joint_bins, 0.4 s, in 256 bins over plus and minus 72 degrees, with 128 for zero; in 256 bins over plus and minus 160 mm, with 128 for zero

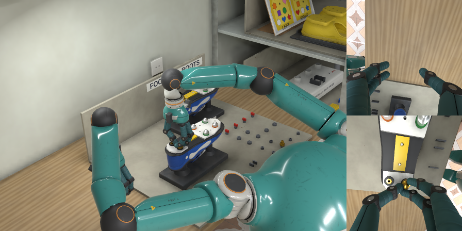R joints 151 12 -85 54 -59 97 48, 451 176 173, -3 -2 -100, -89 -45 4, 0, tips 0 -10 143, 12 13 145, -12 -2 142. L joints 141 122 -83 114 -68 112 49, 349 457 177, 0 -1 -100, 91 41 0, 62, tips 0 40 145, 12 -39 146, -12 -39 147. Torso joints 333. Base. Camera -741 850 1076, 76 -42 -50, -51 -86 -5

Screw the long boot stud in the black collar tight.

128 128 128 128 128 129 124 0 128 116 133 128 140 133 128 132 131 128 128 128 128 128 128 128 127 128 128 128 128 128 128 128 128 128 128 128 128 128
